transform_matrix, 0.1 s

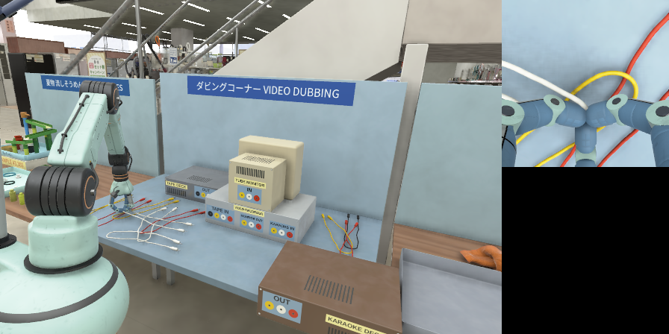R 426 328 27, 0 0 -100, 1 100 0, 1, tips 0 -8 133, 7 5 133, -8 5 133. Base. Camera -428 -682 622, 87 41 -29, 43 -90 4
matrix: -1.000 0.014 -0.003 0.426 0.014 1.000 -0.001 0.328 0.003 -0.001 -1.000 0.027; gripper: 0.001; thumb: 0.000 -0.008 0.133; index: 0.007 0.005 0.133; middle: -0.008 0.005 0.133
base: 0.000 0.000 0.000

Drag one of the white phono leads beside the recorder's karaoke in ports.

matrix: -1.000 0.013 -0.004 0.426 0.013 1.000 0.001 0.373 0.004 0.001 -1.000 0.044; gripper: 0.000; thumb: 0.000 0.000 0.128; index: -0.003 -0.001 0.126; middle: 0.002 -0.002 0.126
